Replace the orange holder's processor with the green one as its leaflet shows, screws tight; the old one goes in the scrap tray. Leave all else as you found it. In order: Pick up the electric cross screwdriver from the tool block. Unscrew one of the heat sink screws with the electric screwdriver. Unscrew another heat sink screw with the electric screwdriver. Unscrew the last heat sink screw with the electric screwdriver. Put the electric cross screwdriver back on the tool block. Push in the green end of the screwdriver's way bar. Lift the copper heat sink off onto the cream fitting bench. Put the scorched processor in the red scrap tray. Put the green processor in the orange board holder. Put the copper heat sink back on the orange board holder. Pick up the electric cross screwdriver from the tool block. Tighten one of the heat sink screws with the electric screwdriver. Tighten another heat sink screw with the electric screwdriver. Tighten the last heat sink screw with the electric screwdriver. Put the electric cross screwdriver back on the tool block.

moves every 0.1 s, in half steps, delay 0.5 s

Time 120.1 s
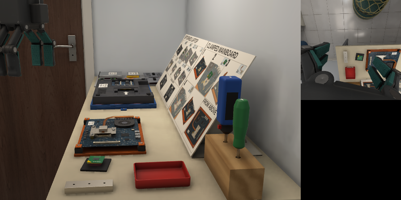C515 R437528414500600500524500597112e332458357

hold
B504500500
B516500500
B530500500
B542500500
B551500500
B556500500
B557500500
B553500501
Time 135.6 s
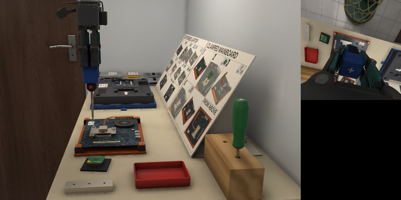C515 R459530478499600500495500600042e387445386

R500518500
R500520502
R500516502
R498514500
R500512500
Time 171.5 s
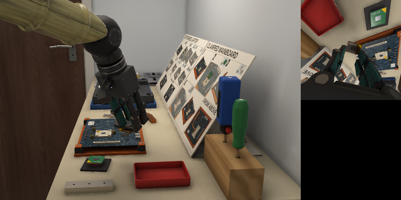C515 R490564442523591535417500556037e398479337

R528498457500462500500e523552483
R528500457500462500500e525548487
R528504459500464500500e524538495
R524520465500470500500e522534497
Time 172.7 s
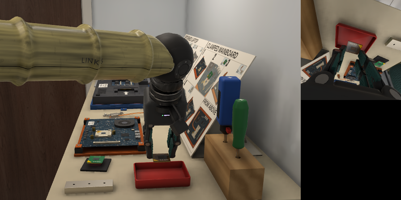C515 R505573419496590543400499492037e410509326

hold
R498498502
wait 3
R500514500
R502530500500498498500
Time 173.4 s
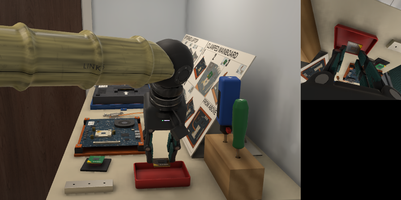C515 R505574419496591542400499492037e410509326

R502538500
R500536500
R498528502
R500518502
hold
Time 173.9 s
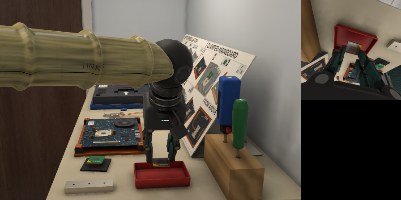C515 R505576419496591542400500492037e410510326

hold
hold
R500500500500500500505
hold
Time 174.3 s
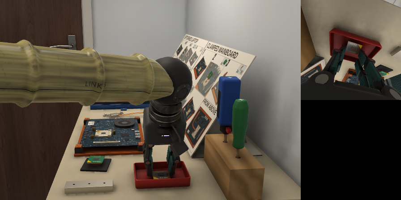C515 R505583419496591542400500491037e411512325

hold
hold
hold
hold
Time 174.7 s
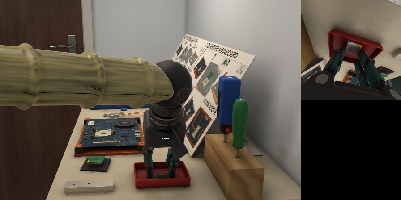C515 R506583419497591542400500491038e411512325

R500484502
R500466502e496492500
R498446502e494486502
R492436504
R471438515500502500500
R449446525500506500500
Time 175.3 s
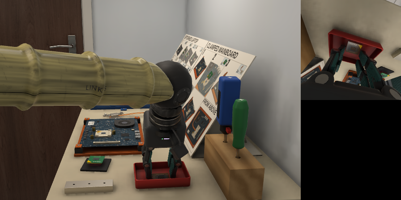C515 R505583419496591542400500491042e411512325

R428468534500510502500e461472486
R416488540500512502503e459478482
R412498544500510500500e457476482
R410498544500510500503e459474486
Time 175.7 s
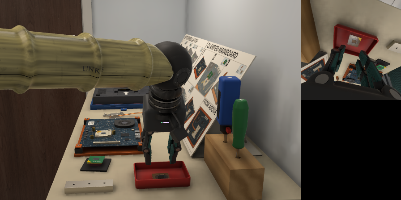C515 R504571419497590542400500492042e408507325

R412502544500510502500e462476490
R420510540500510502500e468480492
R443528527502508502500
R467542516
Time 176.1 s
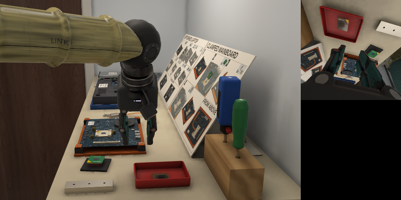C515 R488565427500591542400500499046e399501322

R486544507500502500500
R496536504500500500500
R498518502
hold
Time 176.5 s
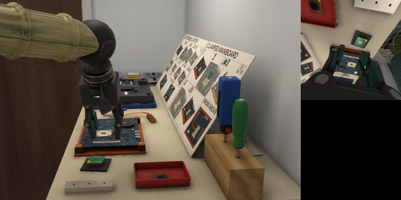C515 R470567436503591542400501507046e392496320

hold
hold
R502508502
R502516502500500500497
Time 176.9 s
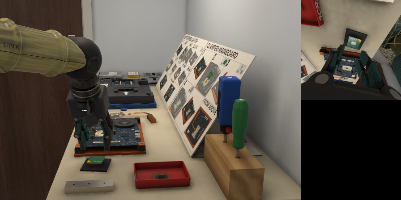C515 R467575437504590543400500508046e393498320

R500520504
R500518504
R500514502
R500510500
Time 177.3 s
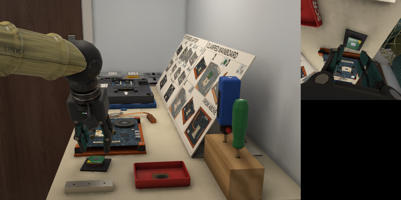C515 R467576437503590543400500508046e393498320

R500504500
hold
R500500502498500500491
hold
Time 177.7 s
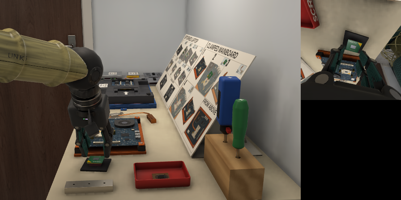C515 R467580437503590543400500508043e395499320

hold
hold
hold
R500498500
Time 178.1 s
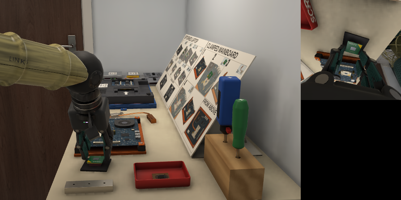C515 R467581437503590543400500508043e395499320

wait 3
R500496500e500508496
R500490500
R500478500
R500464502
